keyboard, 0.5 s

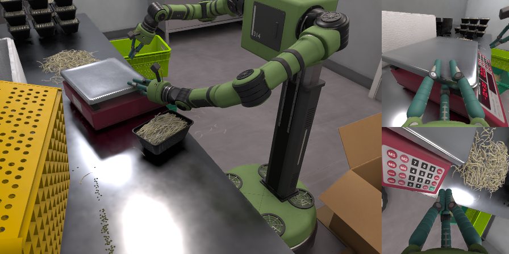R -266 592 1396, -55 84 -2, -84 -55 0, 2. L -213 573 1091, -85 2 52, 45 -49 75, 20. Camera 714, 0 58 82, 100 0 0

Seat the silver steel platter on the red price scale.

R> x2 L> f11 w1 x20
